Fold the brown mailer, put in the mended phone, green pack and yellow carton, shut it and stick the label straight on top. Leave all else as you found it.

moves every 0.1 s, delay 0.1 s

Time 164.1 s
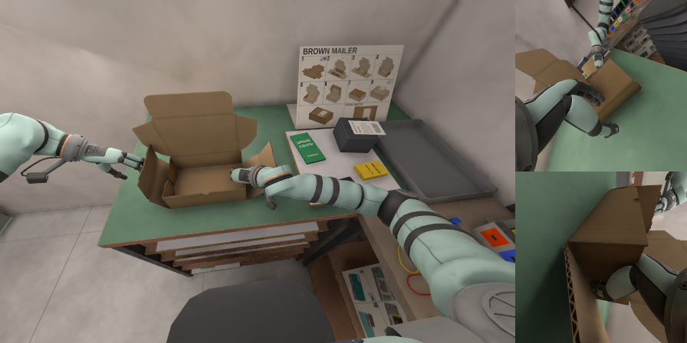C553 R487622336495575565401490504000t509531603i517539602m501543606e584593294 L415601320524597505405524480047t513490605i518430605m504431605e372564245 E492544

L533507505502500489500
L530511504502500490500t500498500i500501500m500501500
L525515503t500496500i500502500
L520516502501500500500t500491500i500504500m500503500
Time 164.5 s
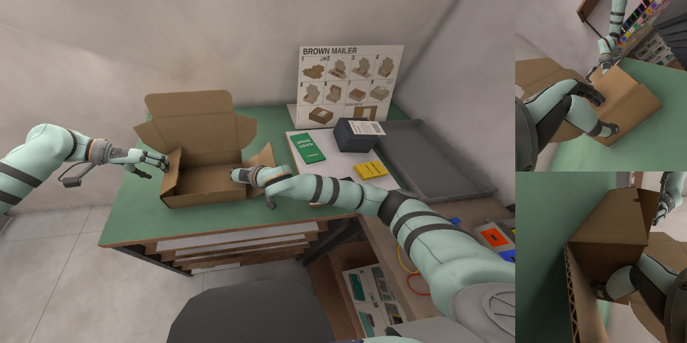C553 R487622336495575566401490504000t509531603i517539602m501543606e584593294 L429603323539592508410540481046t513491605i518433605m504431605e376573247 E492544

L514513501502500504500t501485498i500509499m500504500
L508509501504500507500t501483497i500511499m500506500
L503508501507500509500t500503500i500499500m500502500
L502509501510499509500t499504501i500498501
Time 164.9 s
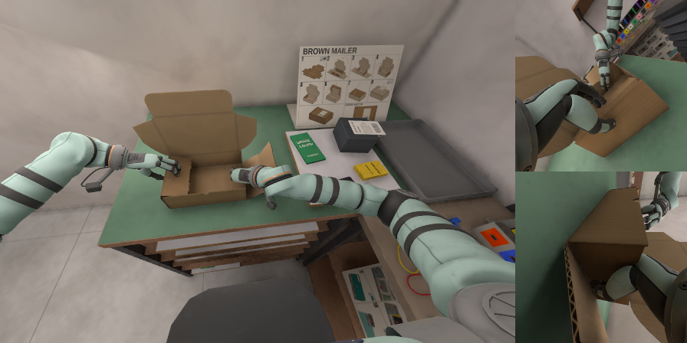C553 R487622336495575566401490504000t509531603i517539602m501543606e584593294 L435609324536593511409537482030t513481604i518440605m504437605e377576248 E492544

R501505499 L502511501513499510500t499501500i500500501m500499500
R501502499 L500510501514499510500t500493499i500505500m500502500
R501499498500500500500 L499508500515498509500
R501496498498500500500 L498507499515498508500
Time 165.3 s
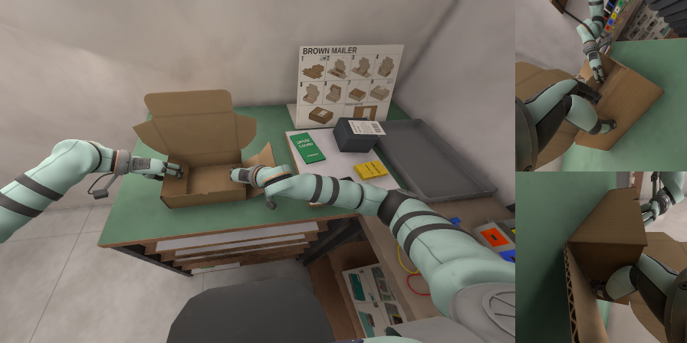C553 R487622336495576565401490504000t509531603i517539602m501543606e584593294 L435612325524594526405528486033t513483604i518438605m504437605e376577245 E492544

R500495498498500500500 L498507498515499506500t500495499i500504499m500502500e497504486
R500496499 L497507498514499505500t501495499i500505499m500502500e498505486
L497506499513499505500t501494499i500505499m500503500
L497505499512499505500t501494500i499506499
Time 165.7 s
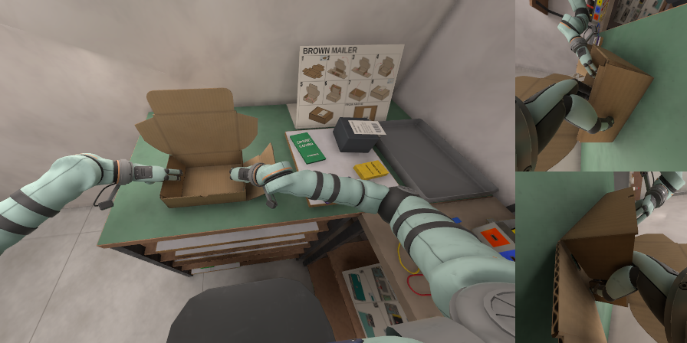C553 R487621335495578562401491504000t510531603i517539603m501542606e584591295 L434614325513587548403520490022t513476603i518443605m504440605e374579238 E492544

L496506499509499504500t501494499i499508498m500503499
L496507500507499502500t501493499i500509498m500503499
L497509500505499502500t502493499i500511498
L497510500t502493498i500511497m500503499
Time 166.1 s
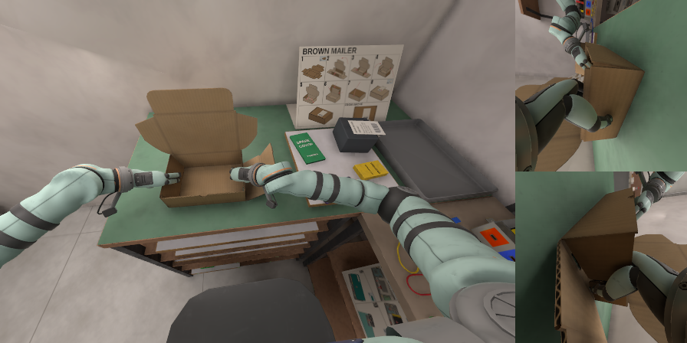C553 R487621335495578563401491504000t510531603i517539603m501542606e584592295 L433615325509580560402517491017t512473603i517443604m504443604e374582233 E492544

Rt505525488 L498510500500500501500t503492498i500511498m500503500
L498508500t504491498i500510498m500503500
Lt504491498i500509498m500503500
L499504500t505490497i500510497m500503499
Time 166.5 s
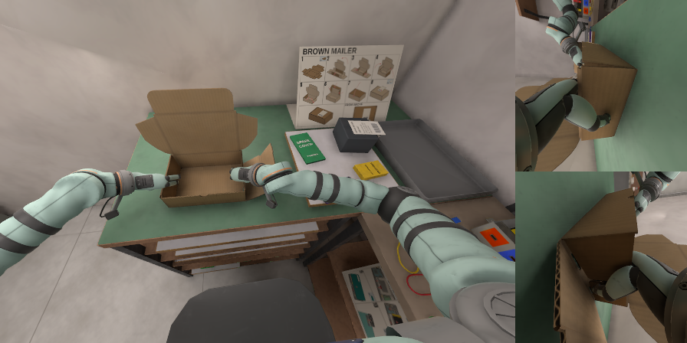C553 R487621336495578563401491504000t510531603i517539603m501542606e584592296 L432617325508578563402517491009t510469602i517449604m504446604e375583232 E492544

Lt505488496i499511496m500504499
Lt506487495i499512496m500504499
L499506500t506486495m500504499
L500510500t506485494i500512495
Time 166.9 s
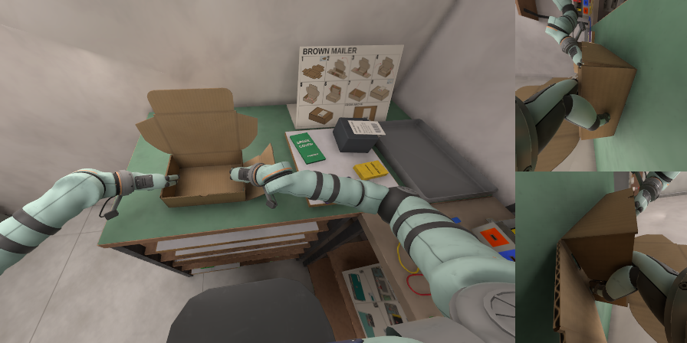C553 R487621335495578563401491504000t510531603i517539603m501542606e584592295 L432617325508578562402517491005t510468602i517451604m504449604e375583232 E492544

L500512500t507484494i500513495m500505498
L500514501t505482493
L500514501t506481492
hold
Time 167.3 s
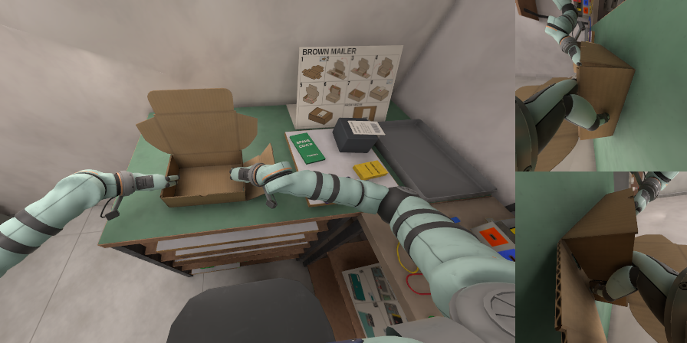C553 R487621336495578563401490504000t509531603i517539603m501542606e583592296 L432618326508578562402517491004t509467602i517452604m504450603e375584233 E492544

hold
hold
hold
hold
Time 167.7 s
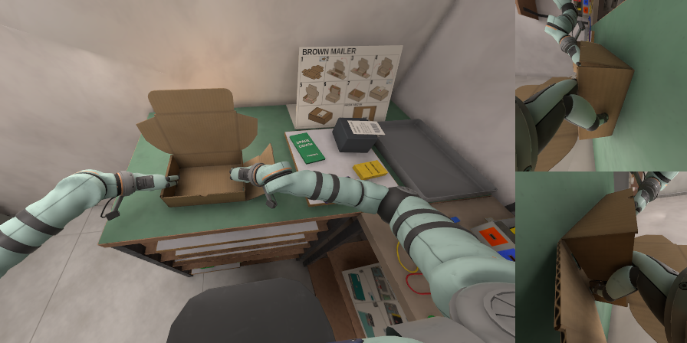C553 R487621336495578563401490504000t509531603i517539603m501542606e583592296 L432618326508578562402517490003t508467601i517452604m504450603e375584233 E492544

R500499501
R500500503t504525489
hold
hold
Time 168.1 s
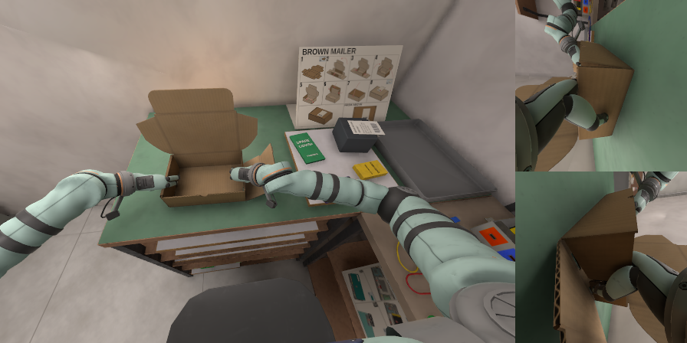C553 R487621336495578563401490504000t509531603i517539603m501542606e583592296 L432618326507578562402517490003t508467601i517452604m504450603e375584233 E492544

L500513501
L500514501t507484494i500512496m500504499
L500515501t507486495i500511496
Lt507487495i500510496m500503499
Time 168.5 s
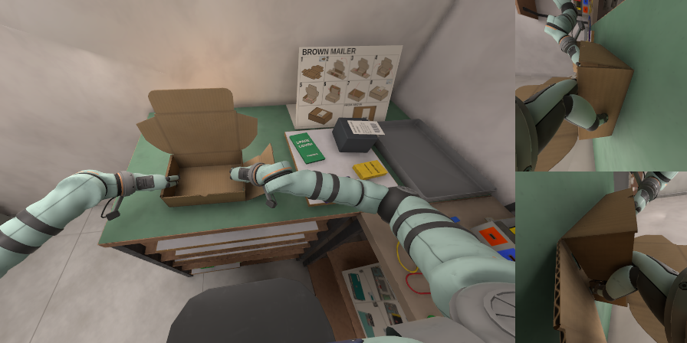C553 R487621336495578563401490504000t509531603i517539603m501542606e583592297 L432618326507578562402517490003t507467601i517452604m504449604e375584233 E492544

L500515502t507487496
L500516502t507488496i500509496
hold
hold
Lt507489497i499508497
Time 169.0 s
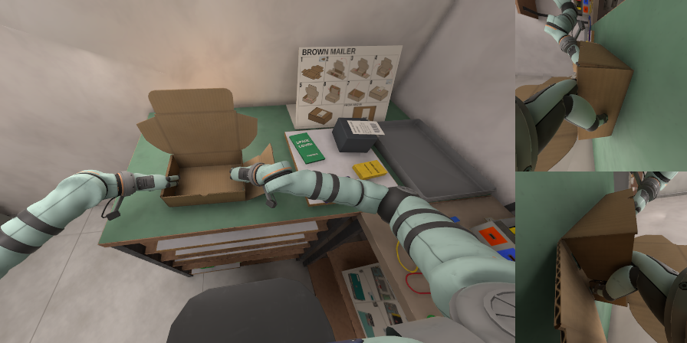C553 R487621337495578563401490504000t509531604i517539603m501542606e583592297 L431619326507578562402517490004t507467601i518452604m503449604e375584234 E492544

Rt502513495i500494497m502495497 L500512501
R499499502t500499500i500499500m500499500 L500507499
Ri500501500m500501500 L501505499
Rt500499500i500502500m499502500 L501505499
Rt500499500i500503500m499503500
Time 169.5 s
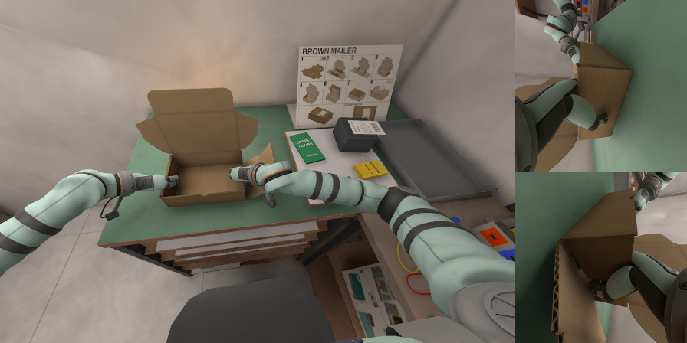C553 R487621336495578563401491504001t509528604i517540603m501543606e583592296 L432618325507578562402517490004t507467601i517451604m503449604e375583232 E492544

R501498499t500498499i500503500m499503499
R501497499t501492500i500511501m500511499
R501496499t502487500i500517502m500515499
R503488495497499499500t502484501i500520502m501518500
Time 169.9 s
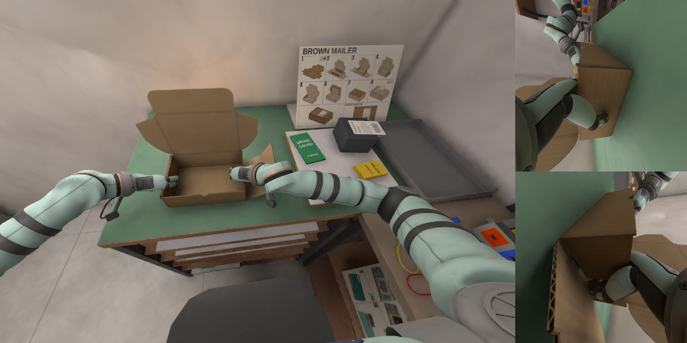C553 R487620336495577563401491504009t510525603i517545603m501548605e584591296 L432618325507578562402517490004t507467602i517451604m503449604e375583232 E492544

R508476490490496499500t502486500i500517501m501514500
R512467488486493499500t501492500i501511500m502510500
R515461489485493498500t501498500
R518460495484494498500
